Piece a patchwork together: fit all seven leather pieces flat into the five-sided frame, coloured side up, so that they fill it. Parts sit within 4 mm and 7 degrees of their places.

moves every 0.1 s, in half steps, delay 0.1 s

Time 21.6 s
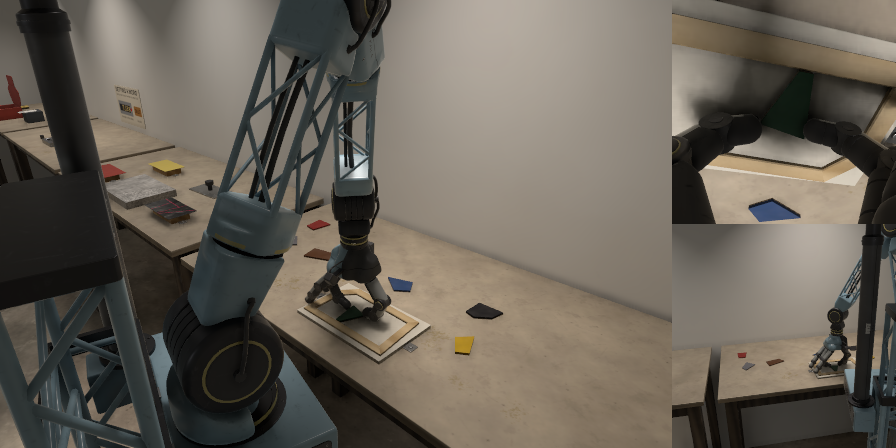C524 R502656476501600504421498561036t500468658i530616664m500528660r470615665e497489412

Rt500498500
Rm500502500
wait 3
R500490500501498498500i500499501
R500476500504498498500
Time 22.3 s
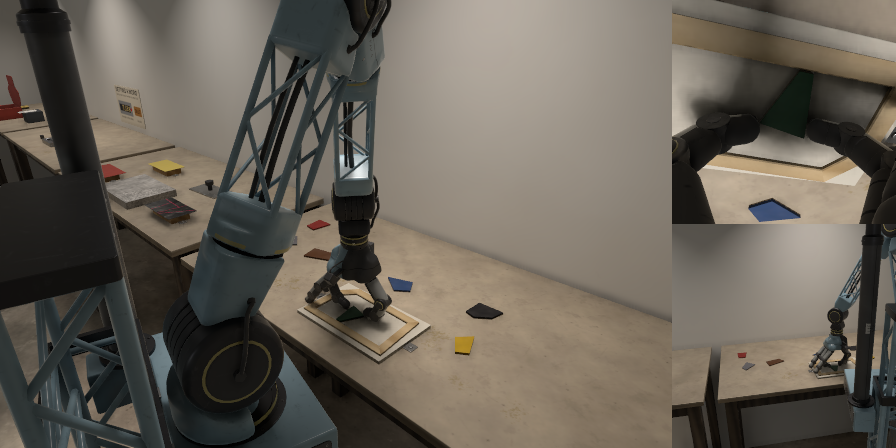C524 R502656476501600504421498561041t500466658i530616664m500530660r470615665e497489412

R499452502511500496500i500501499m500501500r500502499
R496434507518502495500i500505496r500505496
R489430528530502489500t500497500i500507494m500504500r500507495
R485440551537502488500i500507494r500506495
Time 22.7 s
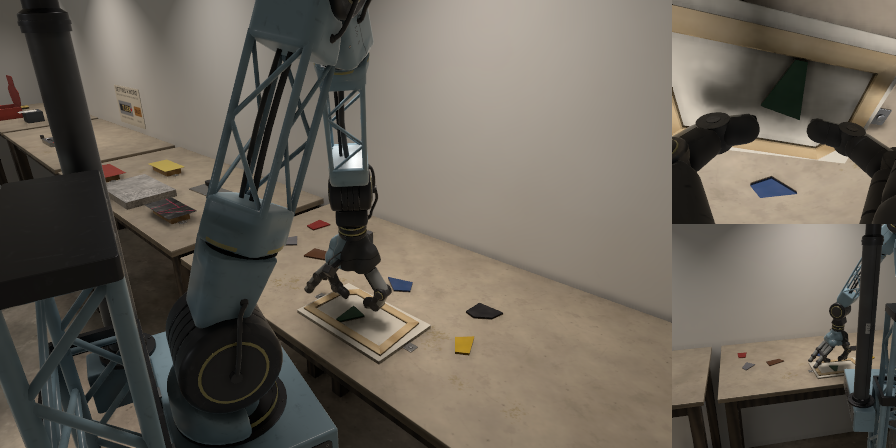C524 R502647477504599512421496561042t500466658i530617663m500531660r470617663e489484403

R481464579529502491500r500504496e474492496
R477486599517502499500i500503498r500503498e533512532
R478500613509504505500e566526552
R475500616506504505500e559530563
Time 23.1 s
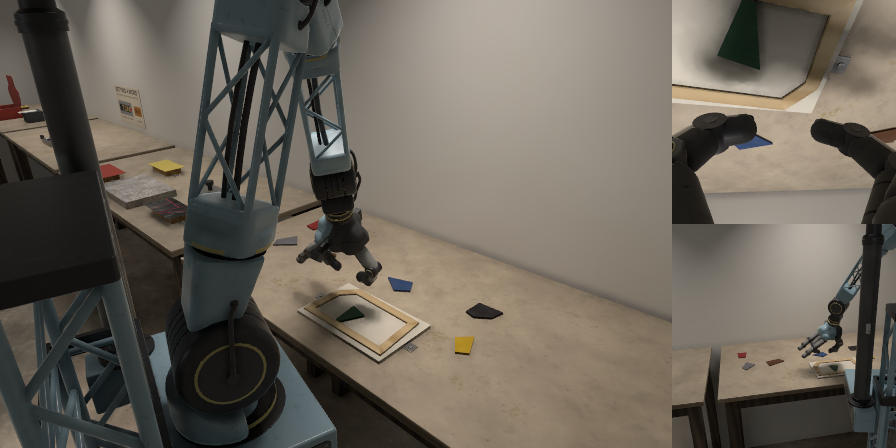C524 R498639492510595531421488561047t500464658i530624657m500534661r470623658e483482401

R474498618506504505500
R473500625506504505500
R471500631506504505500
R469500632506504505500
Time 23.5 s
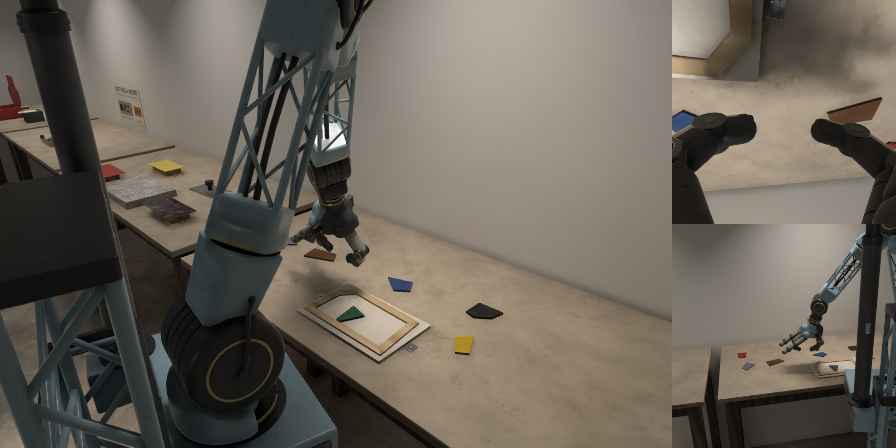C524 R493639517507594533424483563048t500463658i530624657m500535661r470625657e493488416

R470498631506506505500
R470498631506506505500
R470498631505504504500
R472500632505504504500
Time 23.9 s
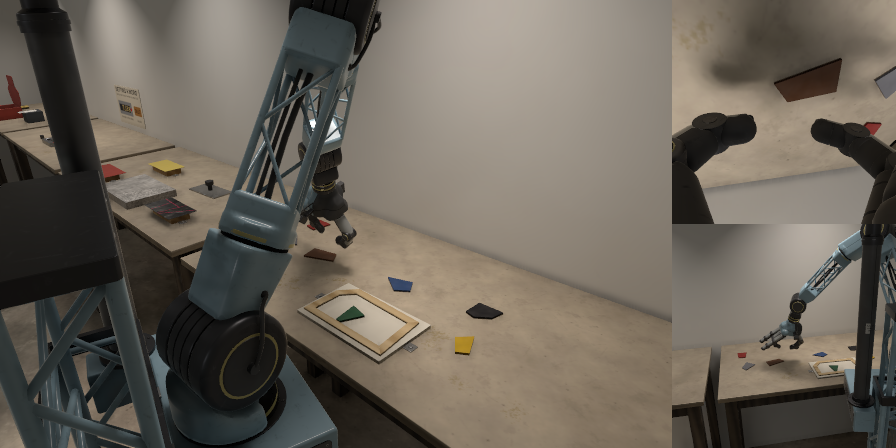C524 R486639545504593536427478565048t500463658i530624657m500535661r470625657e497498434

R472500632506504505500
R472500632506506505500
R472502629505506504500e499566584
R473510625505504504500e496572584
